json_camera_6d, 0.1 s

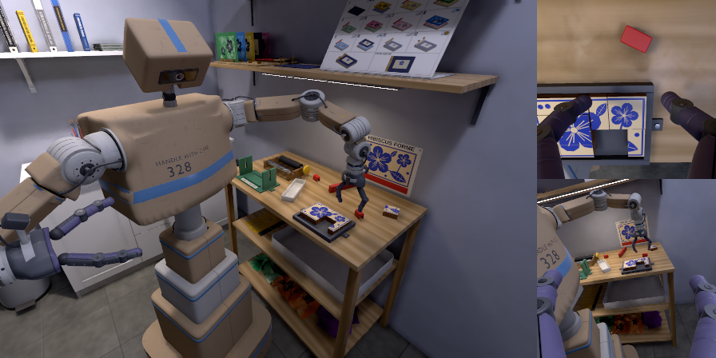R -281 89 481, 73 -26 63, 65 55 -53, 126, tips 0 -74 146, 0 74 147. L 317 97 996, 6 86 51, 65 36 -68, 70, tips 0 44 146, 0 -44 147. Base. Camera 634, -1 -89 -46
{"right": {"position": [-0.281, 0.089, 0.481], "rotation": [0.206, -0.796, -0.570, 0.647, 0.548, -0.531], "gripper": 0.126, "thumb": [0.000, -0.074, 0.146], "index": [0.000, 0.074, 0.147]}, "left": {"position": [0.317, 0.097, 0.996], "rotation": [0.762, -0.368, 0.534, 0.645, 0.355, -0.676], "gripper": 0.070, "thumb": [0.000, 0.044, 0.146], "index": [0.000, -0.044, 0.147]}, "base": [0.000, 0.000, 0.000]}

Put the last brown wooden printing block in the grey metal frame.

{"right": {"position": [-0.281, 0.089, 0.481], "rotation": [0.205, -0.797, -0.568, 0.647, 0.546, -0.532], "gripper": 0.126, "thumb": [0.000, -0.074, 0.146], "index": [0.000, 0.074, 0.147]}, "left": {"position": [0.329, 0.091, 1.006], "rotation": [0.753, -0.425, 0.502, 0.648, 0.348, -0.677], "gripper": 0.071, "thumb": [0.000, 0.045, 0.146], "index": [0.000, -0.045, 0.147]}, "base": [0.000, 0.000, 0.000]}
